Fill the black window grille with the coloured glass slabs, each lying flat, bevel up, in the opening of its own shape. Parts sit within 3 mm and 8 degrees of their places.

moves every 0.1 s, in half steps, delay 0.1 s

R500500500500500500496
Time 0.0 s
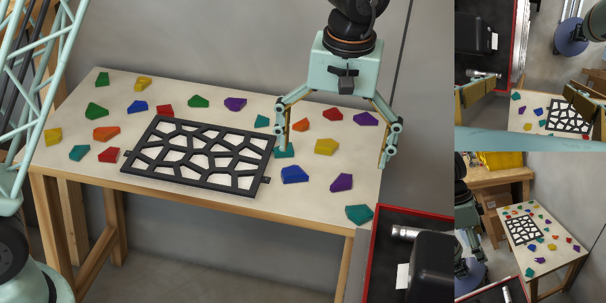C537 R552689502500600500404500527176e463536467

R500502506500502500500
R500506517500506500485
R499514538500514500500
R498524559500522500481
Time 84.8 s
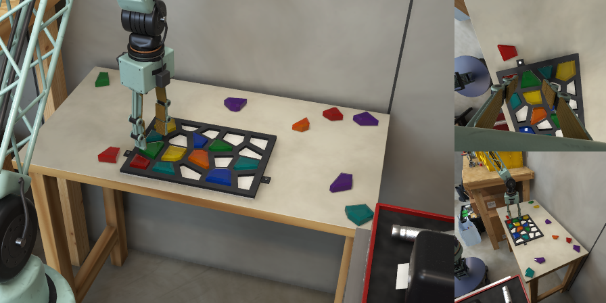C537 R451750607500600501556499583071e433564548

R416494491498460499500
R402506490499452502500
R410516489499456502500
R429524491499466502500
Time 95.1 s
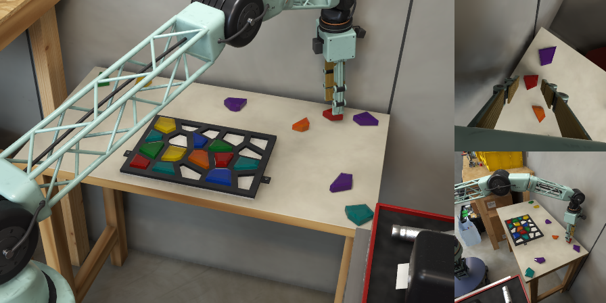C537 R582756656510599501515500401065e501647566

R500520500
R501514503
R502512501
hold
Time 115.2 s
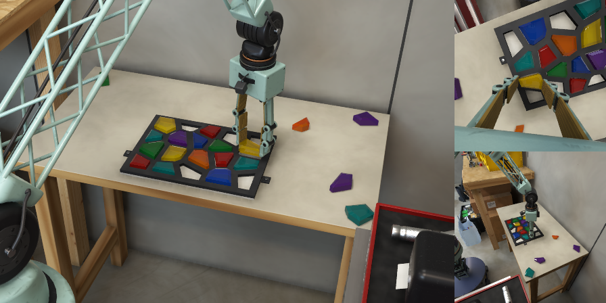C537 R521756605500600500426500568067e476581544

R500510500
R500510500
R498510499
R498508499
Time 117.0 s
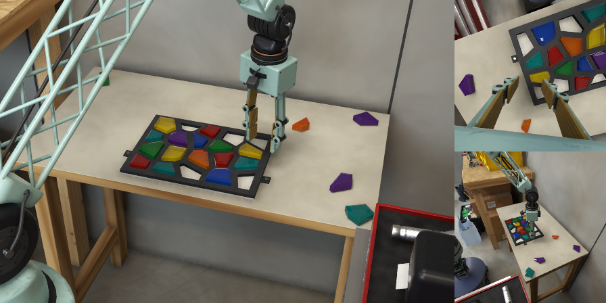C537 R533749600500600500424499566067e483579536

R615502441499492497500
R613502441501492498500
R613504441501492498500
R612508442499492497500
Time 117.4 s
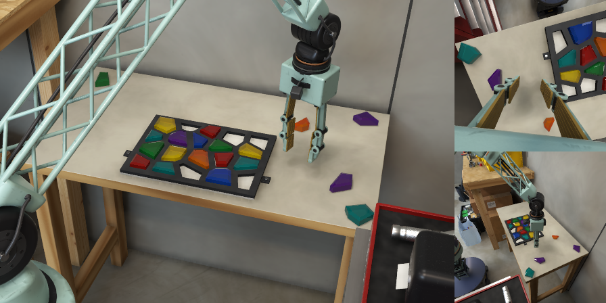C537 R557749587499600501420499560063e497584528

R596518452499492497500
R576526461
R550526473499498496500
R529522485499498496500
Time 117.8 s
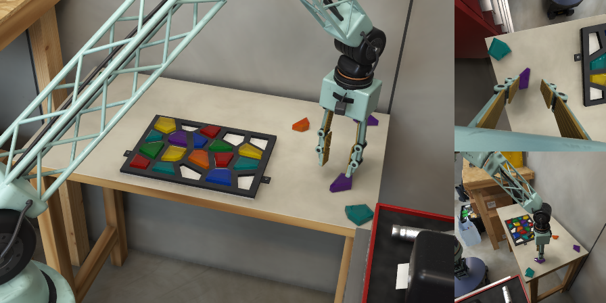C537 R577753577498600500418498557063e508591523

R513510494
hold
R497502501
R497500501499500497500
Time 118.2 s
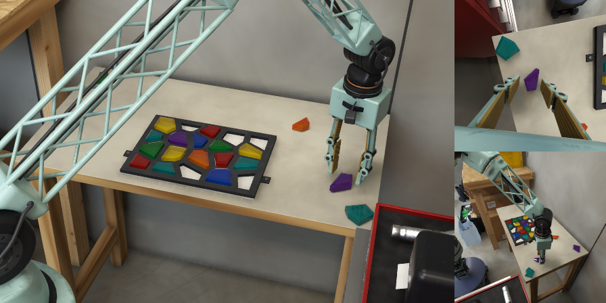C537 R579755576499600500417499556063e509592523

hold
hold
R500510500500500500493
R500520500
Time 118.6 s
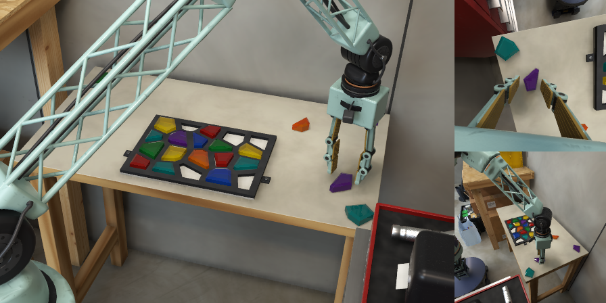C537 R579755576500600500417500556063e509592523

R500524500
R500520500500498500500
R500514500
R502510501
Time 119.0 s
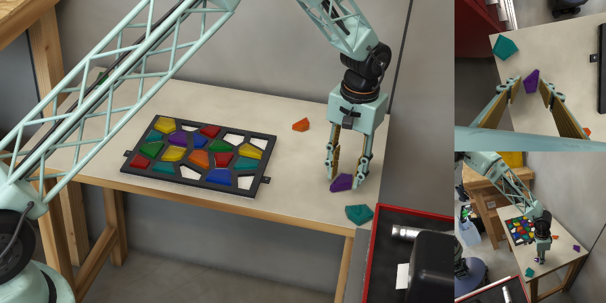C537 R579760576500600500417500555056e510595524

R500504500
hold
R500500500500500500473
R500500500
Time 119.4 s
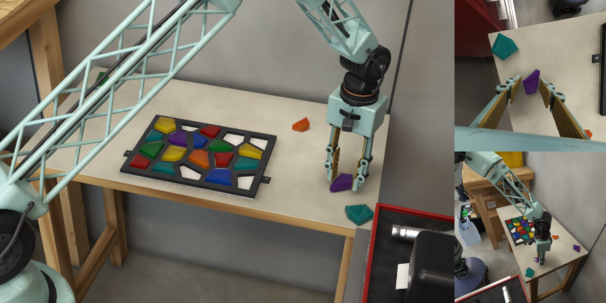C537 R579761576500600500417500555056e510595524

hold
hold
hold
hold
R500484500
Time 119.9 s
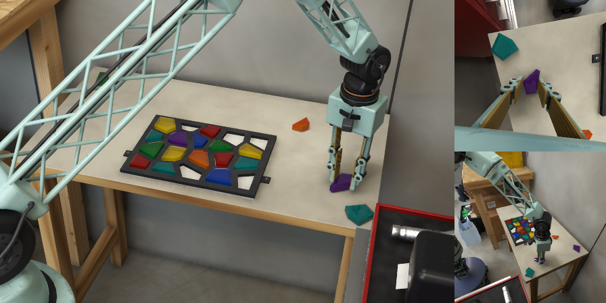C537 R579761576500600500417500555042e510595524

R497470501500502500500
R489458500500506500500
R478458503500510500500
R454462503500520500500
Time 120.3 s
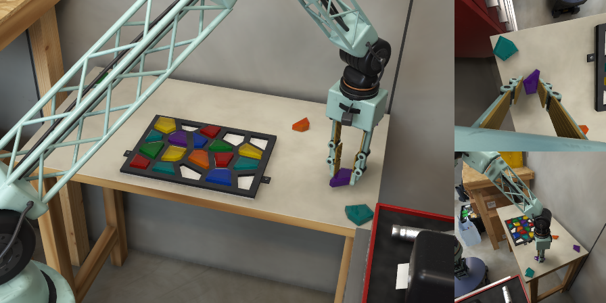C537 R578754576500600500418500558042e507589523

R432468505500532500500
R406476507497544501500
R388484509499552504500
R381494511499554504500
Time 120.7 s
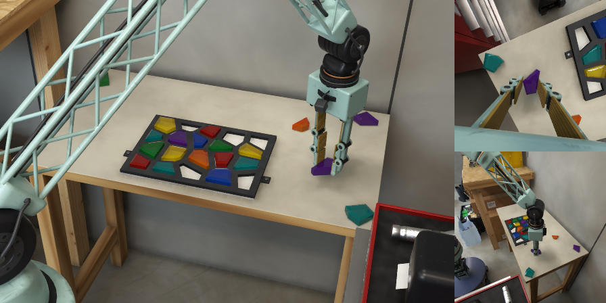C537 R561748577502600501438501578042e494578523

R382498509499554504500
R380500510498556506500
R380498510500556506500
R381500511501554504500
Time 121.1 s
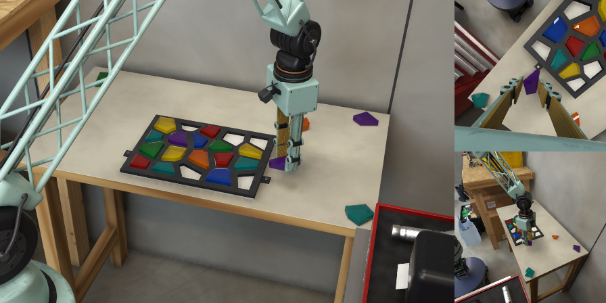C537 R535748579502600500476500597042e480569527

R382500509499554504500
R382500509498556506500
R382500509500556506500
R381508511501554504500
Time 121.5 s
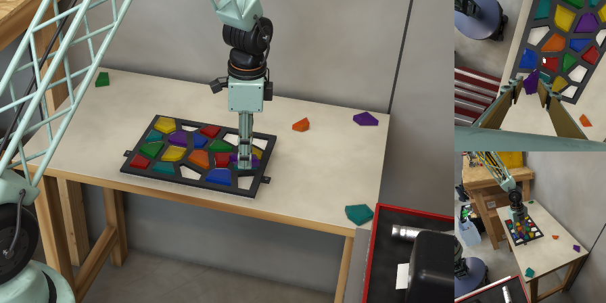C537 R509748581502600500518500598042e466563530

R384518509501554504500
R399524508499546504500
R421526506501536504500
R447524505501524504500
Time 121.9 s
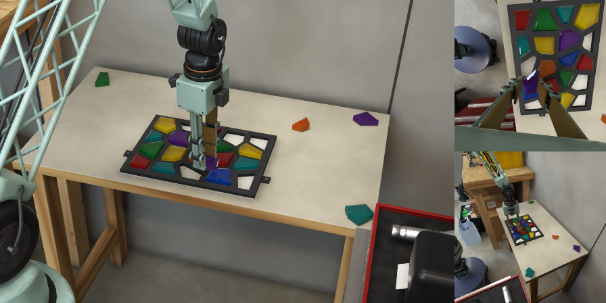C537 R485751582502600500553499585042e455562536

R470520502501514504500
R489512502501508504500
hold
hold
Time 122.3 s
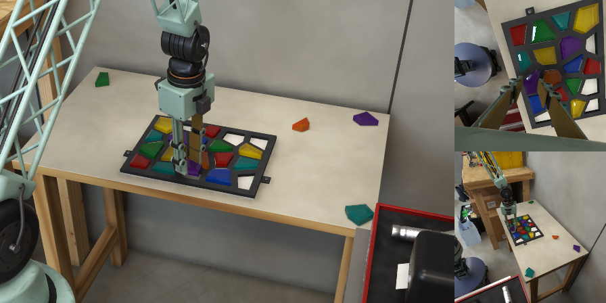C537 R479755583500600500562500579042e455564538

hold
hold
R499504502
R499508502
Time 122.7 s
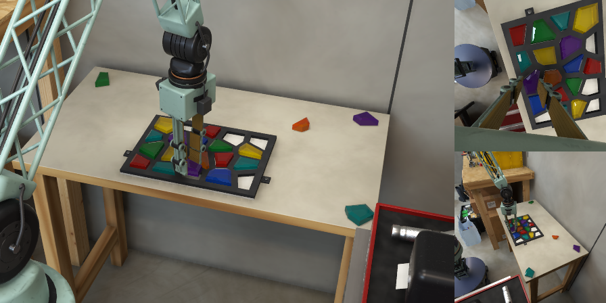C537 R479755583500600500562500579042e455564539

R500510500
R500508500
R500510500
R500510500
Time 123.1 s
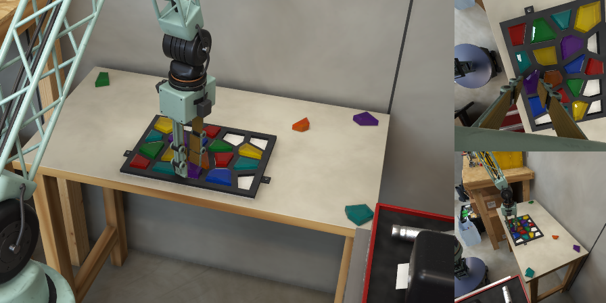C537 R479758583500600500562500579042e455566540

R500508500
R500506500500498500510
R500502500500498500506
hold
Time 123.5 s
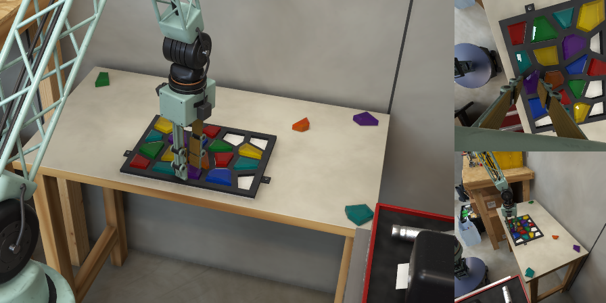C537 R479759583500600500561500579050e456567541

hold
hold
hold
R500486500
R502470501
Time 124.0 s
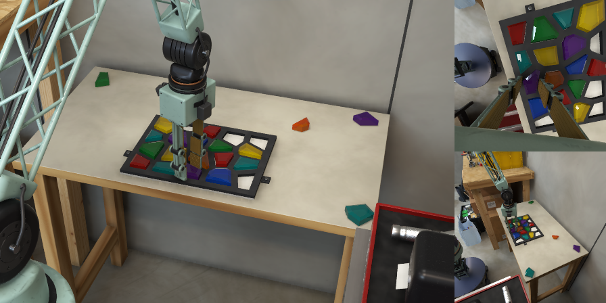C537 R479759583500600500561500579049e456566540

R510460497500502500500
R522462491500504500510
R541470485500506500500
R561480477500508500519
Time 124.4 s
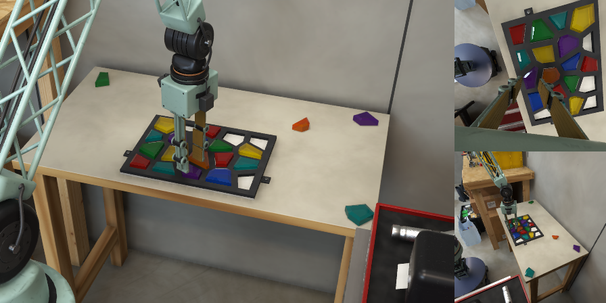C537 R483750582500600501563500578049e456561534

R587492470498510499500
R603498462498512499517
R610500461500514500500
R610502461499514497500
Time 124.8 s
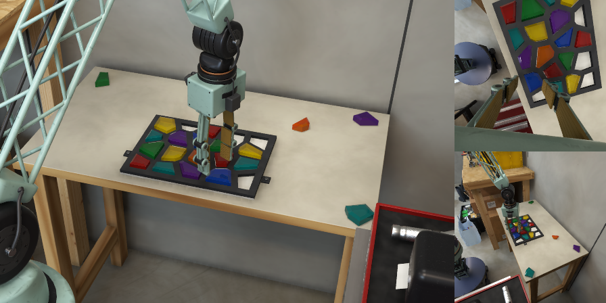C537 R502749575499600500569501573077e469562527

R612500461499514497500
R612502461499514497500
R612502460499514496500
R610502461499514496500
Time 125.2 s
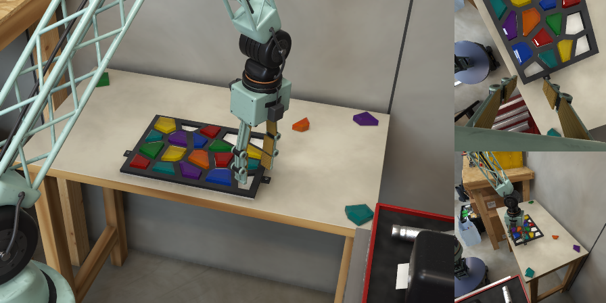C537 R527749566498600500576501565077e483566520

R610500461498514495500
R612500461498514495500
R611502463499514496500
R612502461499514496500
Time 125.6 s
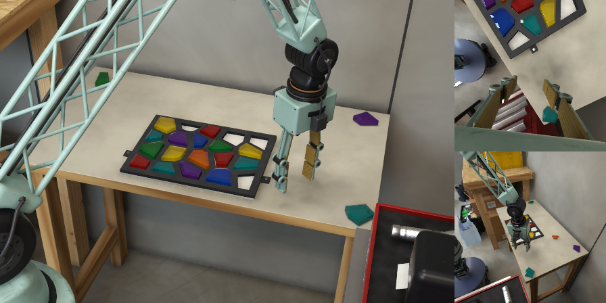C537 R551749558498600500583501556077e496572513

R610506461499514496500
R607510462499514496500
R592518467499512496500
R573524475499508496500
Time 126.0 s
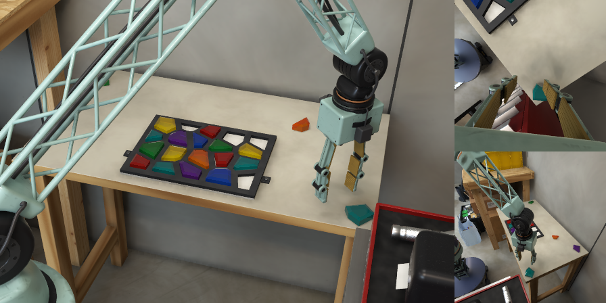C537 R575750550498600500588502547077e509580507

R550526486499506496500
R531522492
R512514496
R502504501499500496500
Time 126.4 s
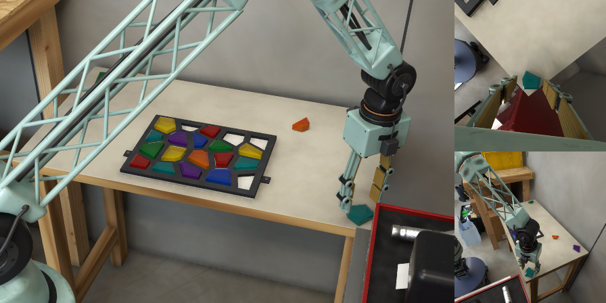C537 R584755547498600500590501544077e514586506

hold
hold
R500510500500500500493
R500518500500500500500
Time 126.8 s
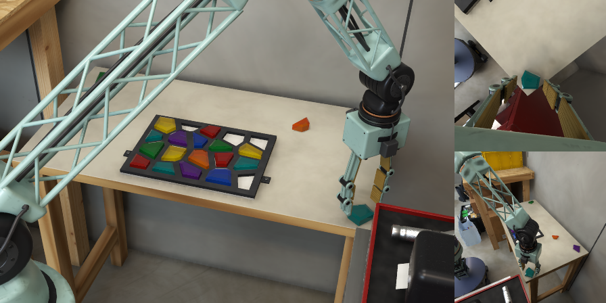C537 R584755547500600500590500544077e514586507

R500522500
R498520499
R498516499
R500510500
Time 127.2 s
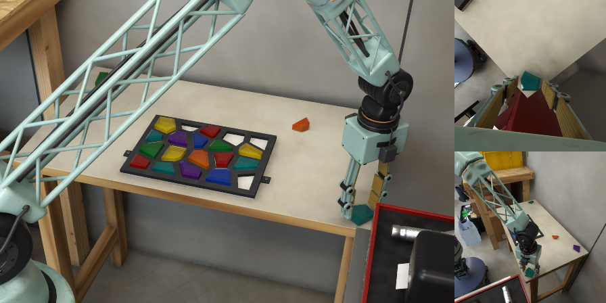C537 R584760547500600500590500544070e515588507

hold
R500502500500500500473
hold
R500500500
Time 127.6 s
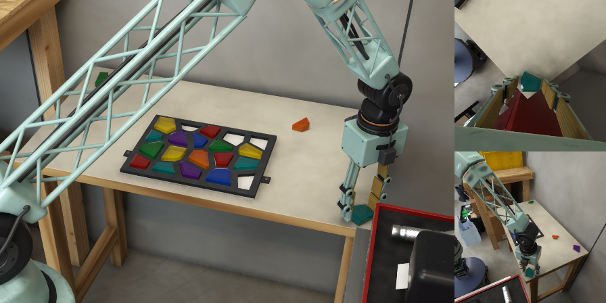C537 R584761547500600500590500544070e516588508

hold
hold
hold
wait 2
R500484500
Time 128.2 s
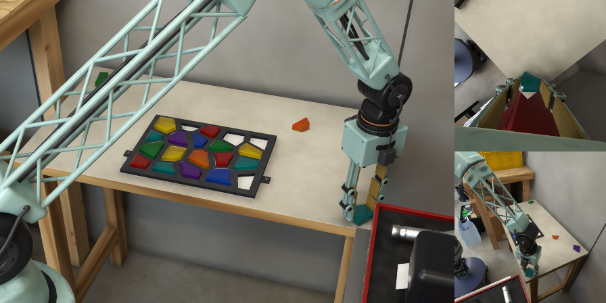C537 R584761547500600500590500544057e516588508

R499470502
R491458507500494500500
R483458517500484500500
R466460535498470499500
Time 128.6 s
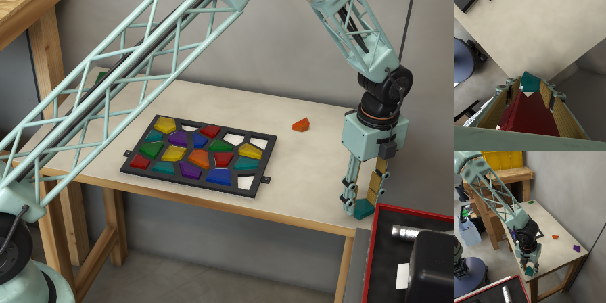C537 R583754548500600501588500547057e511583507

R449470552498456499500
R431480573499440502500
R416484585499428502500
R412494592499424502500
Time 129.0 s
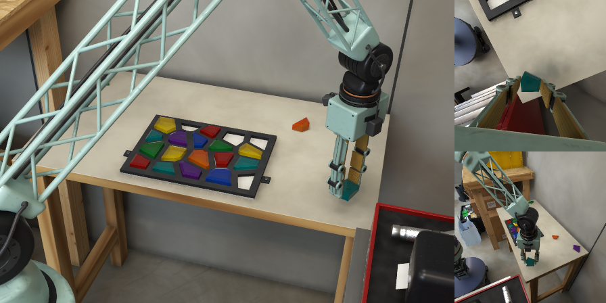C537 R570748561501600500564500577057e501578515

R412498592501424503500
R412500592501424503500
R410498591501424503500
R410498591501424503500
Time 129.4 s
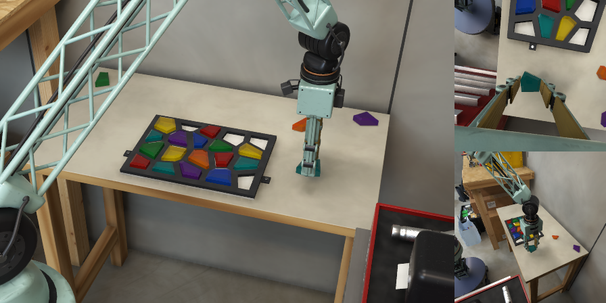C537 R551748581501600499510501600057e489577528

R413500590503424503500
R413500590503424503500
R410500591501424503500
R410508591501424503500
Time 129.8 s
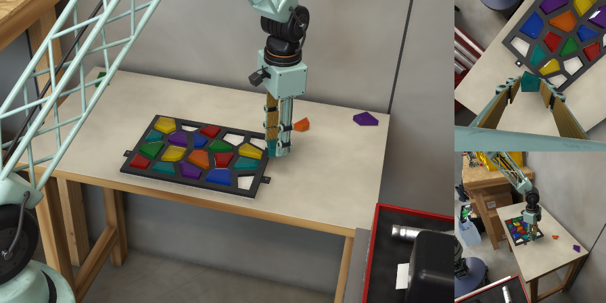C537 R531748600501600499452501588057e477578540

R415518589501426503500
R427524578503436503500
R442526560503450503500
R462524540503466503500
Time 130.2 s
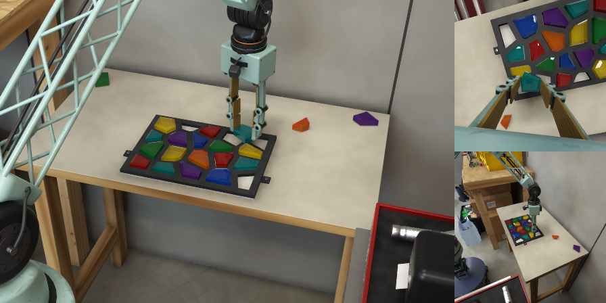C537 R513752618501600498415502552057e468583551

R477520524504480501500
R492512510504492501500
hold
hold
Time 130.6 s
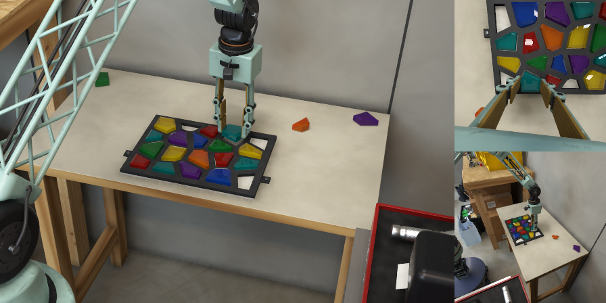C537 R509755623500600500408500540057e467585553

R501500498
hold
hold
R500500500
R501504498
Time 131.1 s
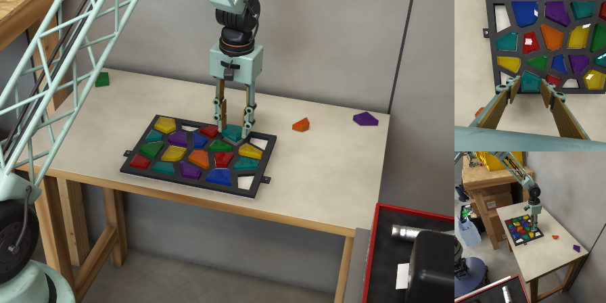C537 R509755623500600500409500540057e467585553

R501508498
R500510500
R500510500
R500510500
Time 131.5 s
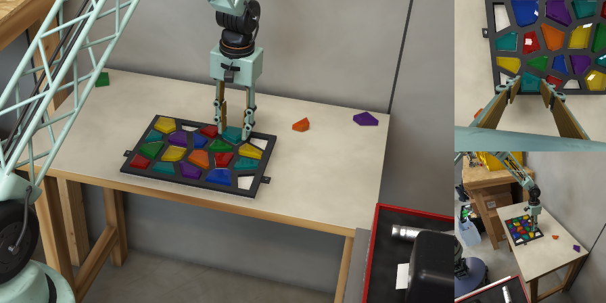C537 R509757623500600500409500540057e468586554

R500508500
R500506500
R500504500500500500510
R500502500500500500505
